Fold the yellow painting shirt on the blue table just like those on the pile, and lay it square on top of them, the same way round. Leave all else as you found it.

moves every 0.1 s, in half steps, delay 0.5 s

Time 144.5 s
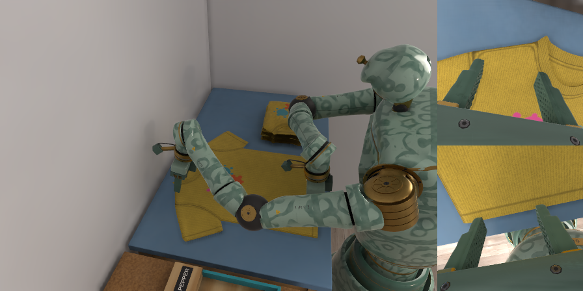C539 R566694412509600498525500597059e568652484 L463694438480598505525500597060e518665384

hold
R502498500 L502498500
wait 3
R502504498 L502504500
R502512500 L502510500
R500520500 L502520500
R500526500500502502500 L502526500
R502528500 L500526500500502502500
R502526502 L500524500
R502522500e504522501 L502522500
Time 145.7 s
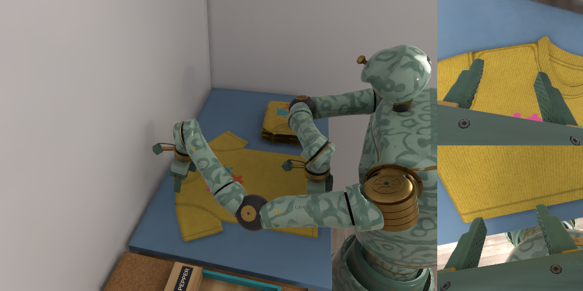C539 R567695412509600498525500597059e568653484 L463695438480598505525500597060e518665384

R500516500 L502516500
hold
hold
hold
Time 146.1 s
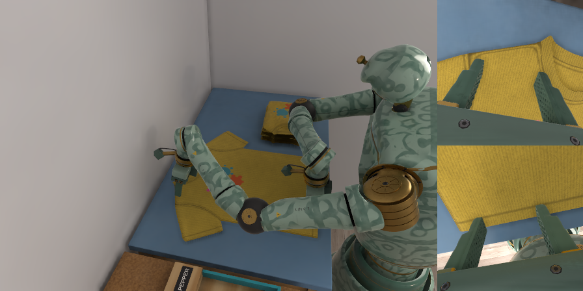C539 R566699412508600498525500597059e568656485 L463699439480598505525500597060e519668383

hold
R502500500
R502502500 L500502500
R500504500 L500504500
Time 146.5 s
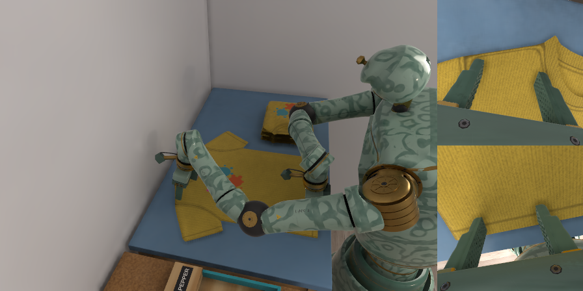C539 R566704412508600498525500597059e569659485 L463704439480598505525500597060e519670383

R500504500 L502506500
R502504500 L502506500
R502504500 L502506498
R500504498 L500504498
R500504498 L500504500
R502506500 L500506500
